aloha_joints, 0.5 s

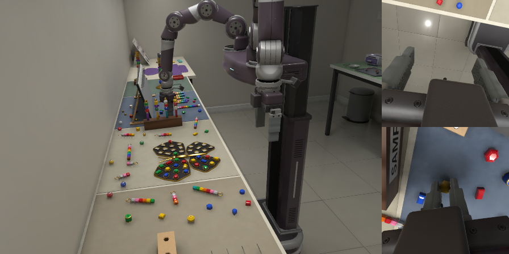R joints 16 58 36 77 0 10 -48, 416 -290 34, 0 0 -100, 53 -85 0, 16. L joints 71 25 20 118 0 18 -72, 163 491 241, 0 0 -100, 0 -100 0, 94. Torso joints 858. Base. Camera 470 1239 599, -10 -91 -40, -99 14 -6
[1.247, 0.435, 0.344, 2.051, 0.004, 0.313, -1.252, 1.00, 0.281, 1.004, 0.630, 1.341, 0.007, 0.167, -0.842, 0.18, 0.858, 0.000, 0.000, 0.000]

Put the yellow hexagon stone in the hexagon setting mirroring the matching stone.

[1.247, 0.435, 0.344, 2.051, 0.003, 0.313, -1.250, 1.00, 0.223, 0.608, 0.607, 1.614, -0.006, 0.317, -0.763, 0.00, 0.858, 0.000, 0.000, 0.000]
